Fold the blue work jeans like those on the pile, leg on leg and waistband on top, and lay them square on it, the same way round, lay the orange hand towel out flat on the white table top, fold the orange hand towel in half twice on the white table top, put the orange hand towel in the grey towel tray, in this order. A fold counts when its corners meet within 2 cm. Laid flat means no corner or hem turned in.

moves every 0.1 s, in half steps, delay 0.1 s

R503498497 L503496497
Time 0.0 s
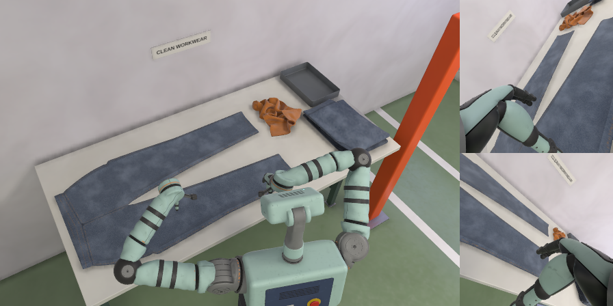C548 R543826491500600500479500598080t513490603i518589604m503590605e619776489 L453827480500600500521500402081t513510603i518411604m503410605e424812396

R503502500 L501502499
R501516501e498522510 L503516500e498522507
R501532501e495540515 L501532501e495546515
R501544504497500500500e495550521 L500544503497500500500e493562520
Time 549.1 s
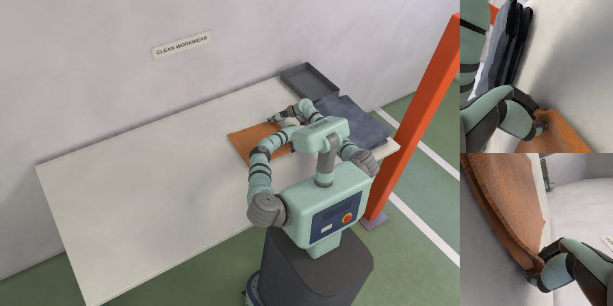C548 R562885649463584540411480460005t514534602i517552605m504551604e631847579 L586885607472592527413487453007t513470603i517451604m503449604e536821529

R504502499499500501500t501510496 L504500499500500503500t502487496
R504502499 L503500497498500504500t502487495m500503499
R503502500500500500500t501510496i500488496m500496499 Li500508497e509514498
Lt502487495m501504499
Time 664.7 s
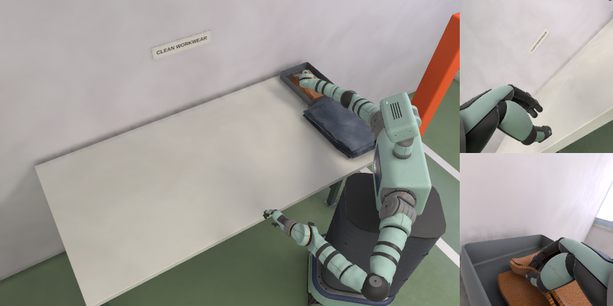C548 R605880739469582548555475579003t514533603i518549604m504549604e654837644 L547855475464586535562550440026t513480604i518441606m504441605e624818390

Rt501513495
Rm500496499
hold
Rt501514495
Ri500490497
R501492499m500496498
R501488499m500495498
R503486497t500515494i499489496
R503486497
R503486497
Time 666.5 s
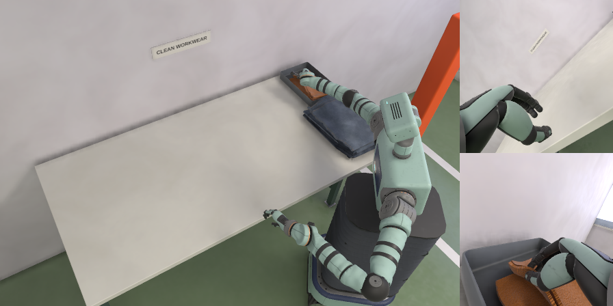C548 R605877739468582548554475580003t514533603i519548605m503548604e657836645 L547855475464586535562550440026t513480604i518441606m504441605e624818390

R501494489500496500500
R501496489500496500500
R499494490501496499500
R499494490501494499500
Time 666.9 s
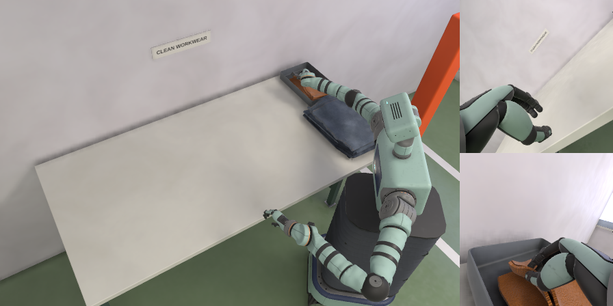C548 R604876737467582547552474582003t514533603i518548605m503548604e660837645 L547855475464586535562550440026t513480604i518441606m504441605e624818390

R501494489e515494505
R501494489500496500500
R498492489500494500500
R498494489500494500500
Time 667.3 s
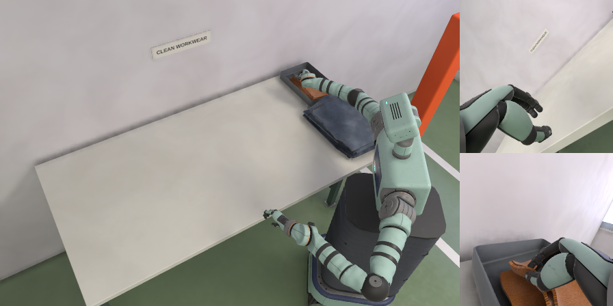C548 R604876735466582546549473583003t514533603i518548605m503548604e664836647 L547855475464586535562550440026t513480604i518441606m504441605e624818390

R499494490501496501500
R500494492501496501500
R502494493
hold
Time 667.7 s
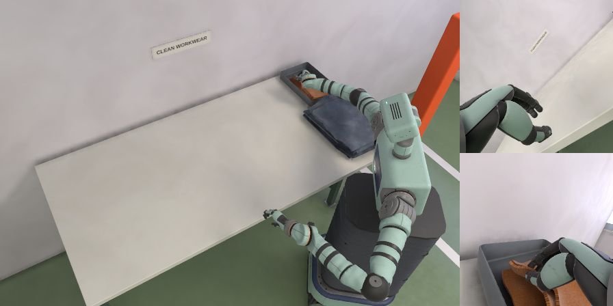C548 R603875733464582546546473585003t514533603i518548605m503548604e666836647 L547855475464586535562550440026t513480604i518441606m504441605e624818390

R502496496
R500496497501500499500
R501496499
Rt500516494
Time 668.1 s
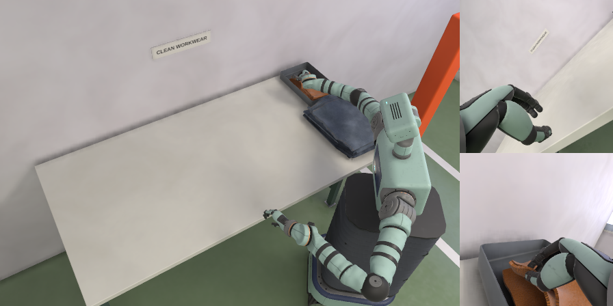C548 R603875732465581546546472585003t514533603i518548605m503548604e667836647 L547855475464586535562550440026t513480604i518441606m504441605e624818390

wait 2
R501498499499500501500i498488495
R500500500499502501500m501495498
R499502501499504501500
R499504501499506501500t501516493
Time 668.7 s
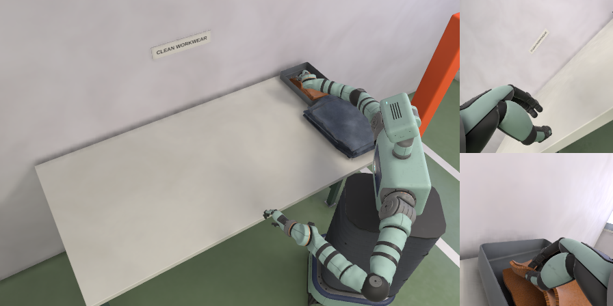C548 R603876733465582546546473584003t514533604i517549605m503548604e666836647 L547855475464586535562550440026t513480604i518441606m504441605e624818390

R499504501499506501500
R499504501499504501500
R500504503497504500500
R500504503499504501500
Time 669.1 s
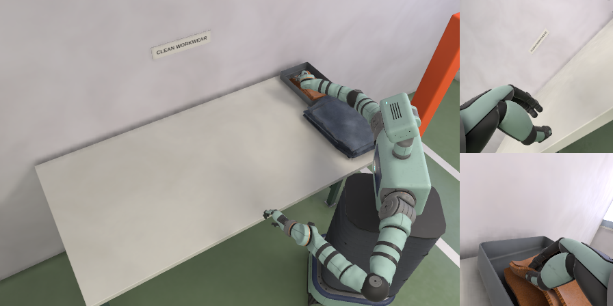C548 R602878734465582546550475583003t514533604i517549605m504548605e662837646 L547855475464586535562550440026t513480604i518441606m504441605e624818390

R499504501
R500504500
R501504499
R501502499
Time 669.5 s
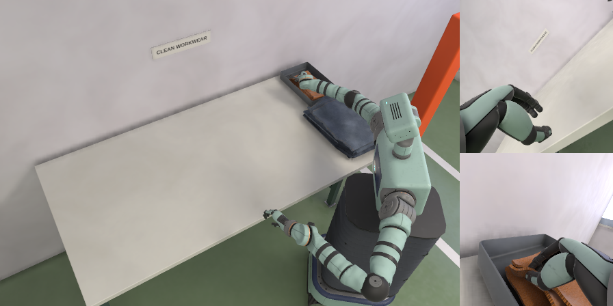C548 R602880734466582546552476582003t514533604i517549605m504548605e659838645 L547855475464586535562550440026t513480604i518441606m504441605e624818390

hold
R500498500
hold
hold
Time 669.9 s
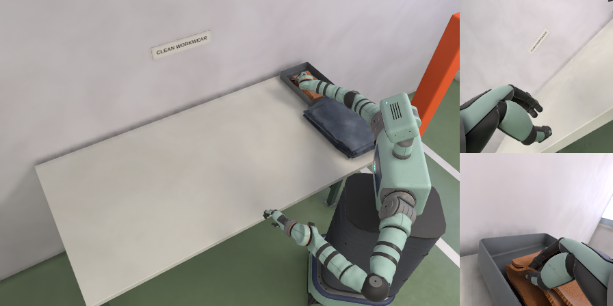C548 R602880734466582546552476582003t514533604i517549605m504548605e659838645 L547855475464586535562550440026t513480604i518441606m504441605e624818390

hold
R502494496490502507500t501514494i500489496
R499492493480502513500t500506497i501495498m500498499
R499494493481500512500t499493500i501505500m499506500
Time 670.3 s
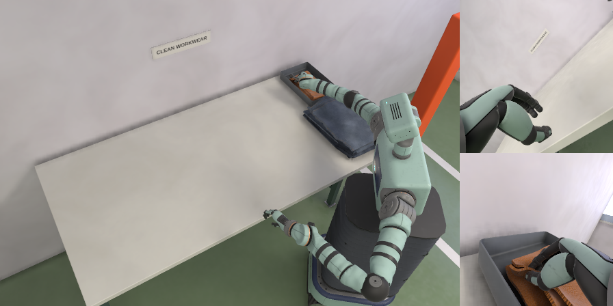C548 R601880734463583541553482583003t513533604i517548605m504548605e659838645 L547855475464586535562550440026t513480604i518441606m504441605e624818390

R500494494487500509500t499494501i501503501m499503501
R500494494488500508500t499489501i500509501m499509501
R500494494487500506500t500494501i500504500m500505501
R500494494488500508500t500492500i500508500m500511500
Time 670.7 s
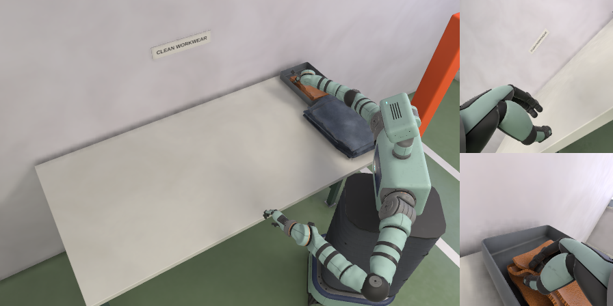C548 R601880733458585532554495584017t513525604i518554606m503554605e659836645 L547855475464586535562550440026t513480604i518441606m504441605e624818390

R500494494488498508500t500499500i500501500m500505500
R500494494490498507500t500494500i500506500m500510500
R499492496490500507500t500493500i500507500m500511500
Rm500510499
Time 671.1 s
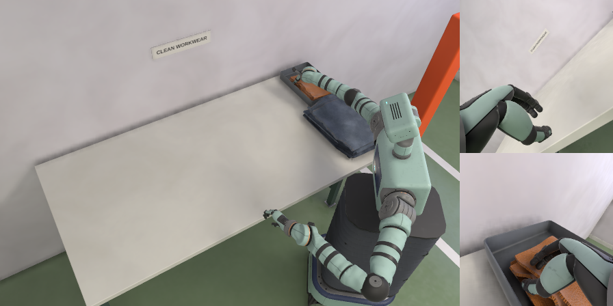C548 R600879732453585524553506584029t513519605i518560606m503563605e659835646 L547855475464586535562550440026t513480604i518441606m504441605e624818390

R501496499499500501500
Ri500501500
Rm500501500
R503496497m500499501
Rm500498501
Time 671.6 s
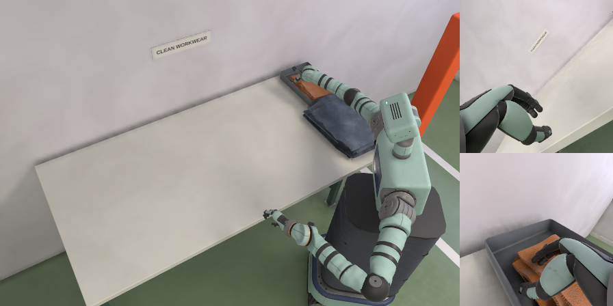C548 R600879732452585523553508584041t512514604i518565606m503571604e658835646 L547855475464586535562550440026t513480604i518441606m504441605e624818390

Rm500497501
Rm500496501
R501494499
R501492499m500497500
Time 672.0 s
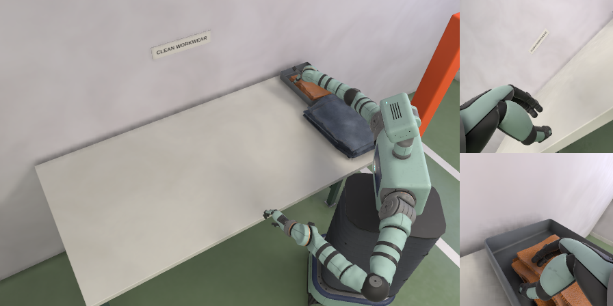C548 R600879732452585523553508584039t512514604i518565606m503567606e659835646 L547855475464586535562550440026t513480604i518441606m504441605e624818390

R503490497m500497500
R503488497
R503486500
R503486503m500500499
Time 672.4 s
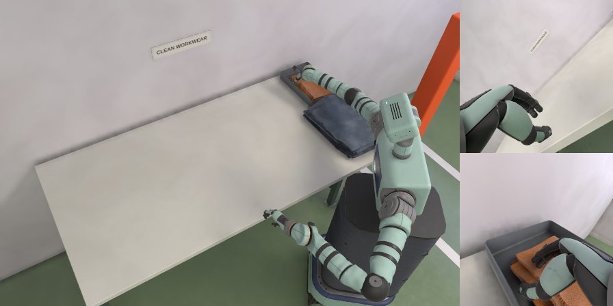C548 R600877732452585523553508584038t512514604i518565606m504564606e659835646 L547855475464586535562550440026t513480604i518441606m504441605e624818390

R504490504m500501500
R505492506m500501500
R504492504
R503494503
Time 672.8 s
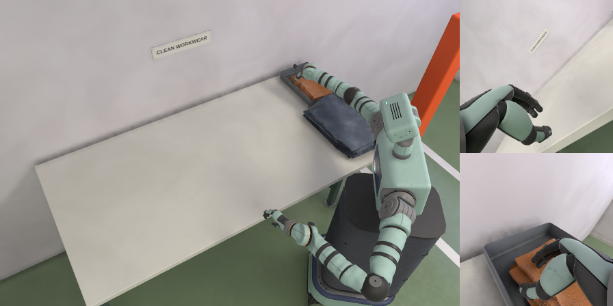C548 R600876733452585523553508584038t512514604i518565606m504565605e658833646 L547855475464586535562550440026t513480604i518441606m504441605e624818390

hold
hold
hold
R503496500
R503496500503500497500i500499500
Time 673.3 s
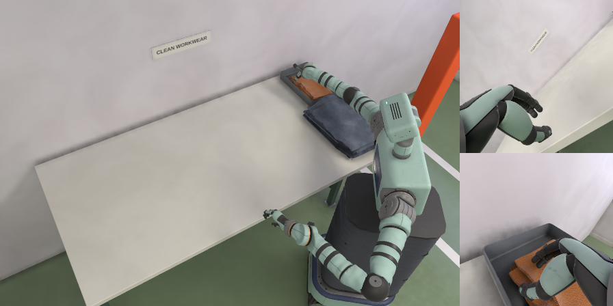C548 R600876734452585523553508584038t512514604i518565606m504565605e657833646 L547855475464586535562550440026t513480604i518441606m504441605e624818390

R501496501507500496500t500505500i500496500m500498500
R500496503507500496500t500502500i500497500
R500496503509500495500t500504500i500497500
R498496504510500493500t501508499i500494499m500496499
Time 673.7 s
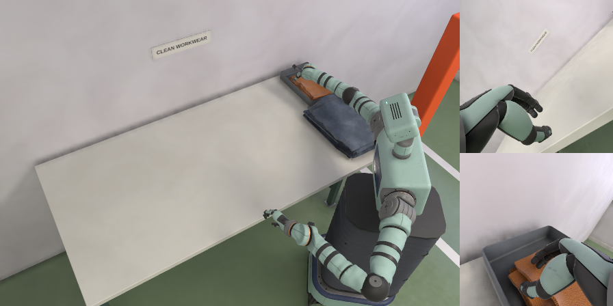C548 R600876735454585526553502585033t513516604i518562606m504563605e656833646 L547855475464586535562550440026t513480604i518441606m504441605e624818390

R500498503512500492500t500501500i500498500m500499500
R501500501513500494500t500505499i500495499m500497499
R500502500512500495500t500499500i500501500m500498500
R500502500510500493500t500502500i500498500m500499500
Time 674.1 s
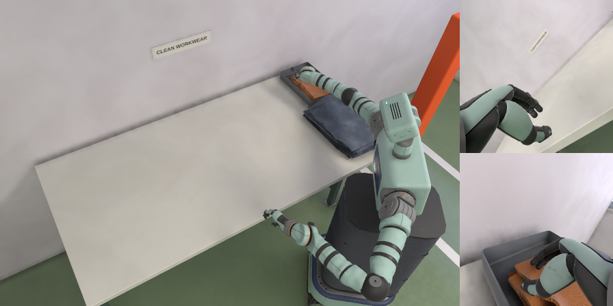C548 R600876736459584534553492584025t513521604i518557605m504560605e655834645 L547855475464586535562550440026t513480604i518441606m504441605e624818390

R500500500512500492500t500507499i500495499m500498500
R500500497510500493500t500499500i500501500m500501500
R500502497507500496500t500506499i500497499m500497500
R503504497t500497501i500503501m500498501
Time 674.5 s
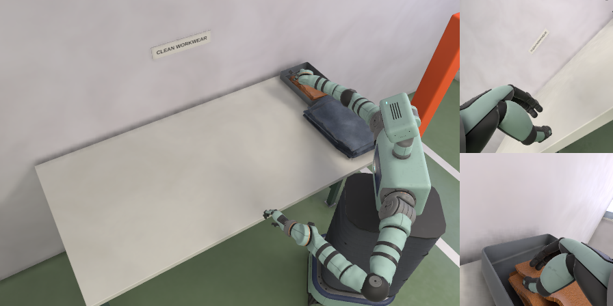C548 R600878737463584540552483583021t513524604i518556605m504559605e654835645 L547855475464586535562550440026t513480604i518441606m504441605e624818390

R503506497
R501506499
R501502499
R503500497
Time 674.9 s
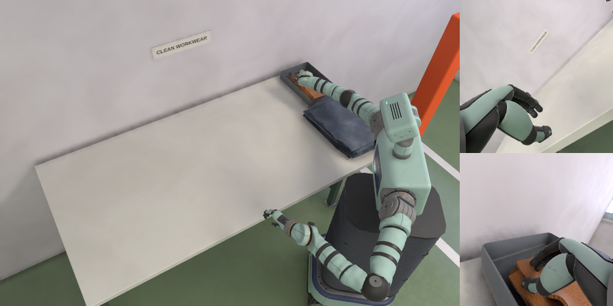C548 R600880737463583541552482583023t513522604i518557605m504557606e653836644 L547855475464586535562550440026t513480604i518441606m504441605e624818390

Rm500500499
hold
hold
R501496499497502503500m500501500
R501496499494502505500t500502500i500498500m500498500
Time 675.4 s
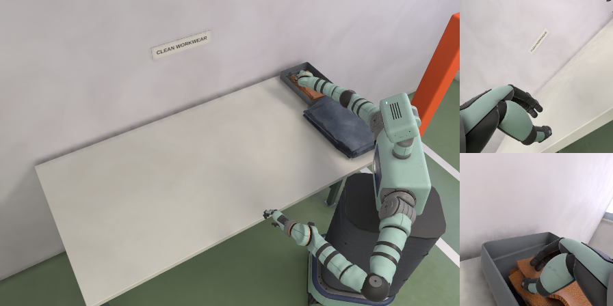C548 R600880737463584541553482583023t513522605i518558605m504557605e653836644 L547855475464586535562550440026t513480604i518441606m504441605e624818390

R504496499497500503500t500505499i500496499m500499500
R506496500t501511497i500493498m500497499
R504496502503500497500t501517495i500489497m500495499
Rt501516494i500490497m500495498
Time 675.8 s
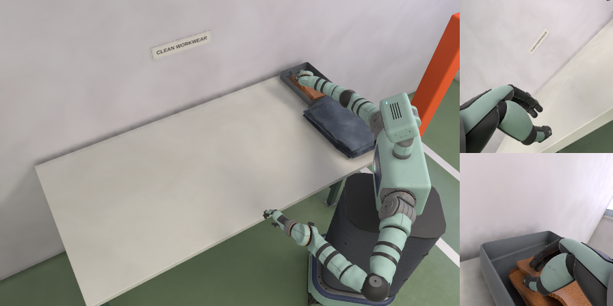C548 R600880737462584540553484583013t514529603i518552604m504556604e653836644 L547855475464586535562550440026t513480604i518441606m504441605e624818390

R503496500501500499500t501511496m500496499
Rm500496499
R503496497t500506498i499495499m500498500
Rt500504499i499496499
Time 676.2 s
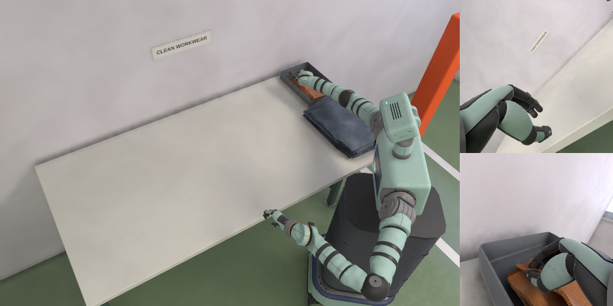C548 R600880738463584540553483583003t514535601i518549604m504551604e652836644 L547855475464586535562550440026t513480604i518441606m504441605e624818390

Rt500502500i499497500
Rt500500501i500498500m500499501
hold
Rt501507498i500494498m500497500
R503494497t501512495i500491497m500495498
Rt501513495i500490497m500495498
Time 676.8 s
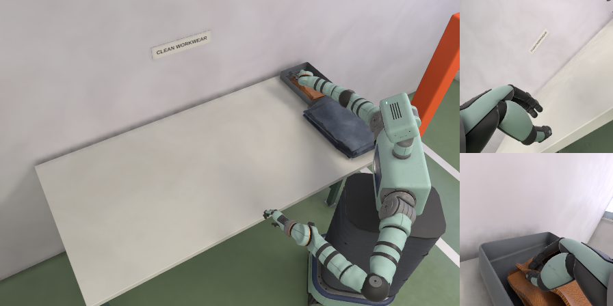C548 R600880738463584541553483583003t514534603i517549604m504551605e652836644 L547855475464586535562550440026t513480604i518441606m504441605e624818390

R501494499
R500494497t501513495i499490496m500496499
Ri499489496
Rt501514495
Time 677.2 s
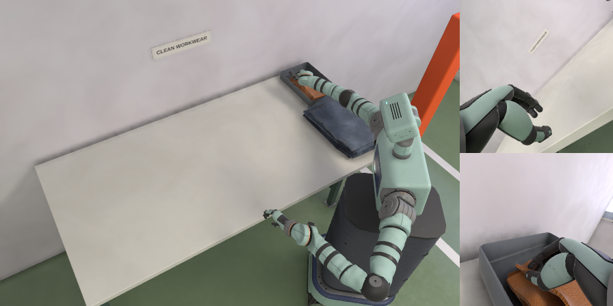C548 R600879738463584541553483583001t514534603i518548605m503548604e652836644 L547855475464586535562550440026t513480604i518441606m504441605e624818390

Rt501514494m500496498
hold
Rt501515494i498488495
hold
R503492497
R503490497m500496499
R503490497
R502490496
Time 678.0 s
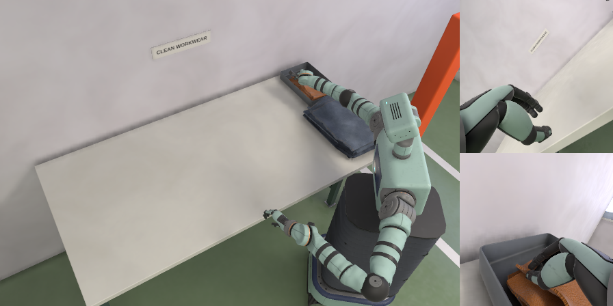C548 R600879737463584541553483583001t513535603i517549605m503548604e653836644 L547855475464586535562550440026t513480604i518441606m504441605e624818390

R500492492i500487495m501496498
R499492490
R500494492
R498496491
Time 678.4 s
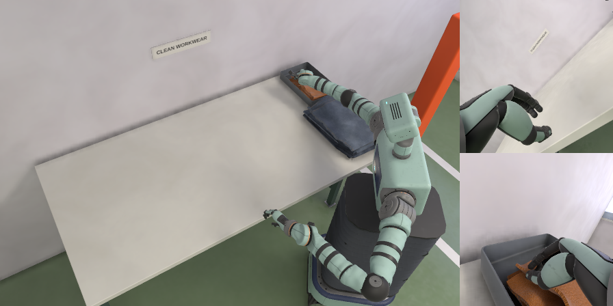C548 R600878736463584541553483583001t514535603i518549605m504547604e654836645 L547855475464586535562550440026t513480604i518441606m504441605e624818390

R499496493
R499496493
hold
hold
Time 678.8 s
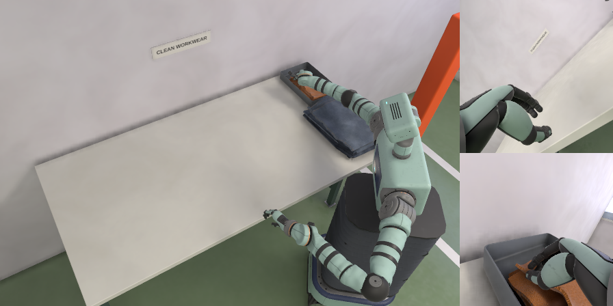C548 R599878735463584541553483583001t514535603i518549605m504547604e655836645 L547855475464586535562550440026t513480604i518441606m504441605e624818390

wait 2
R503496494
R503496492
R503496492
R503498492
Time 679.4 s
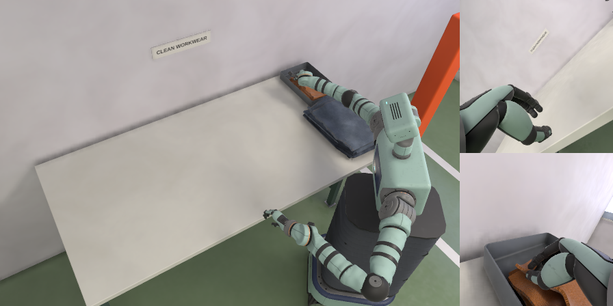C548 R599878734463584541553483583001t514535603i518549605m504547604e656837645 L547855475464586535562550440026t513480604i518441606m504441605e624818390

R502500493
R500502494
R502502496
R503502497
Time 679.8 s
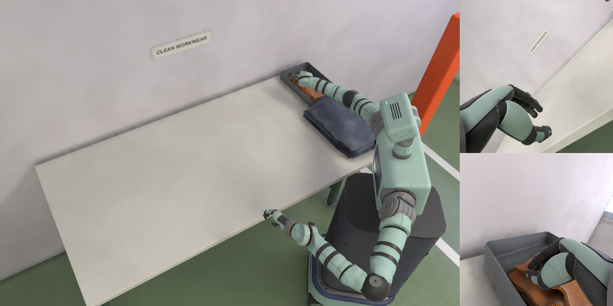C548 R599879733463584541553483583001t514535603i518549605m504547604e657837645 L547855475464586535562550440026t513480604i518441606m504441605e624818390

hold
R500498497499500501500
R500496497487500509500t500510496i499491497m500498499
R502494496477500516500t499500499i500497499m500501500
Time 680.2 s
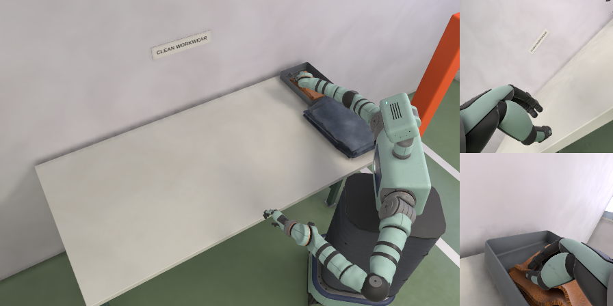C548 R599879733463584540553484583001t514535603i518549605m504547604e657838645 L547855475464586535562550440026t513480604i518441606m504441605e624818390

R502492496475500517500t499490501i500506500m500508501
R502492496477500516500t499493501i500503500m499504501
R500492497478500515500t499488501i500509500m499509501
R500492497481500512500i500507500m499509500
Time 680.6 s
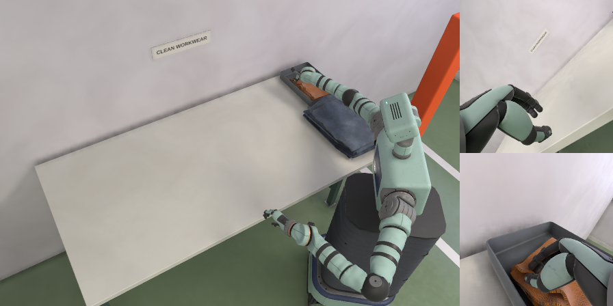C548 R599879732453585525554505584011t513528604i518552605m504552605e656835645 L547855475464586535562550440026t513480604i518441606m504441605e624818390

R500492494488500508500t500494500m500509500
R502494496m500507500
hold
Rm500502501
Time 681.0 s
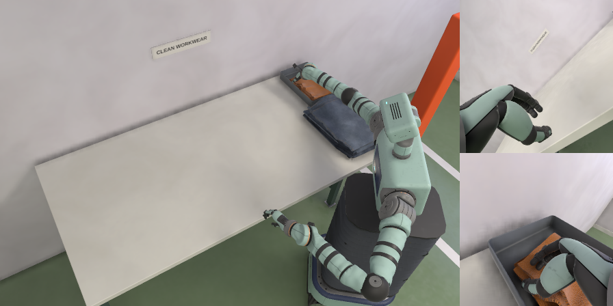C548 R598878732448583517553517583026t512521604i518558605m503561605e655834645 L547855475464586535562550440026t513480604i518441606m504441605e624818390

hold
Rm500500501
Rm500499500
R501494499m500498500
R501492499
R503488497m500498500
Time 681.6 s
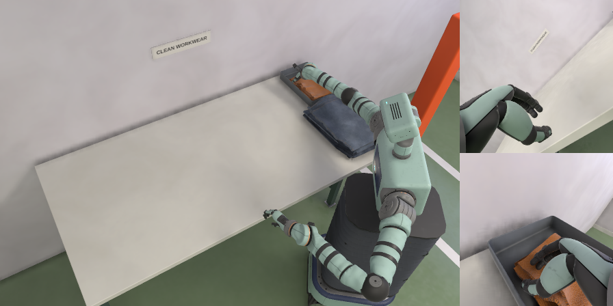C548 R598878732448584517553516583027t512520604i518559605m503561605e655834645 L547855475464586535562550440026t513480604i518441606m504441605e624818390

R503486497
R503482497m500498500
R504480499m500499500e504488504
R506482497
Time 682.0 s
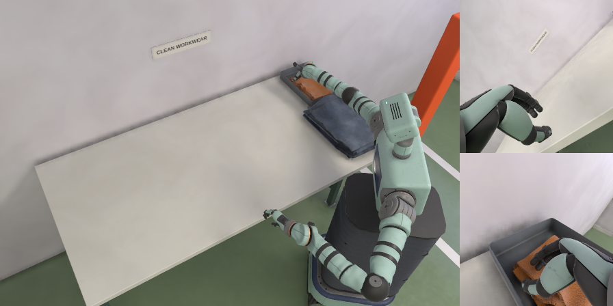C548 R598875732448583517553517583026t512520604i518559605m503559605e656833646 L547855475464586535562550440026t513480604i518441606m504441605e624818390

R506484497
R506488497
R504490499
hold
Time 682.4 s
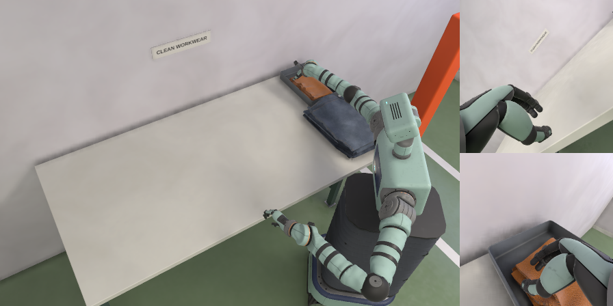C548 R599873732448583517553516583026t512520604i518559605m503559605e658831647 L547855475464586535562550440026t513480604i518441606m504441605e624818390

R503494497
hold
hold
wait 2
R505494493500498497500
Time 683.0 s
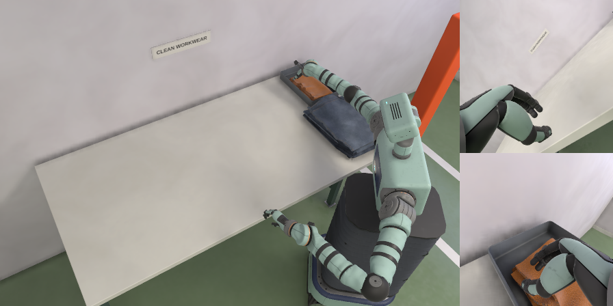C548 R599873732448583517553516583026t512520604i518559605m503559605e658831647 L547855475464586535562550440026t513480604i518441606m504441605e624818390

R508492488499496493500
R509490483498494491500
R514490479496492490500
R517490474495490486500
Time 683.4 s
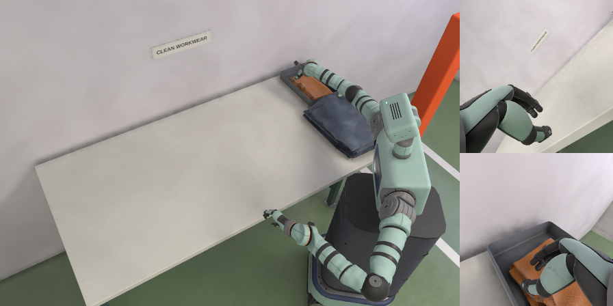C548 R600872730451586515551515584026t512520604i518559605m503559605e660831647 L547855475464586535562550440026t513480604i518441606m504441605e624818390

R517488471497488484500
R518488470497486484500
R520490471495488483500
R518490473495488483500
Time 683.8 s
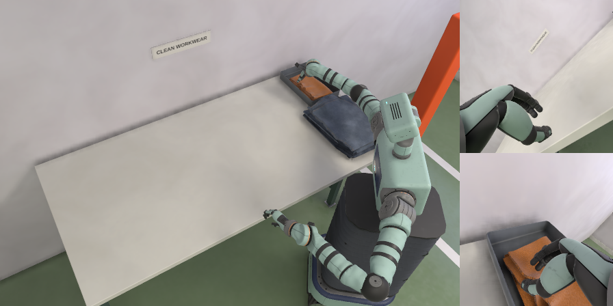C548 R604871724460591509545511588026t512520604i518559605m503559605e667831649 L547855475464586535562550440026t513480604i518441606m504441605e624818390

R518490473495488483500t500499500
R520492471495488483500
R520494471495488483500
R518494473495488483500
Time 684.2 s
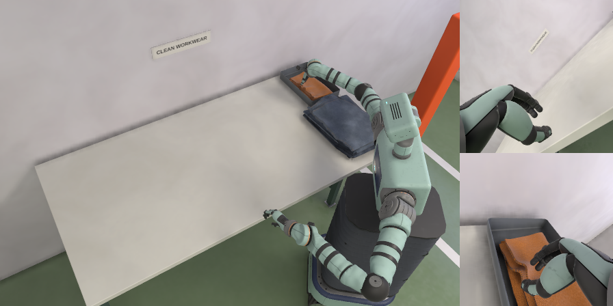C548 R609870718472596503538508592026t512520604i518559605m503559605e672829649 L547855475464586535562550440026t513480604i518441606m504441605e624818390

R520494474495488483500
R520496474497488481500
R518498473499488482500
R520498474502490482500
